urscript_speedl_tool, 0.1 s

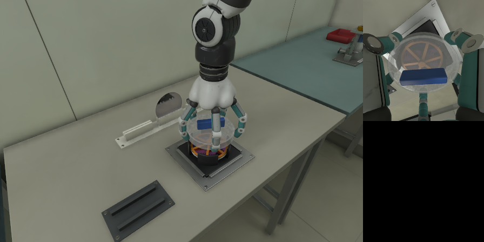R 61 360 425, 0 100 1, 62 0 -78, 114, tips 0 -66 147, 62 -21 146, 38 52 147, -38 52 147, -62 -21 147. Base. Camera 440, -2 62 79, 100 4 0

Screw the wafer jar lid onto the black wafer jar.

speedl(in_tool([-0.025, 0.018, 0.006, 0.02, 0.01, -0.03]), a=5)
rq_move(96)
set_thumb([0.000, 0.000, 0.000])
set_index([0.000, 0.000, 0.000])
set_middle([0.000, 0.000, 0.000])
set_ring([0.000, 0.000, 0.000])
set_little([0.000, 0.000, 0.000])
set_base([0.000, 0.000, 0.00])
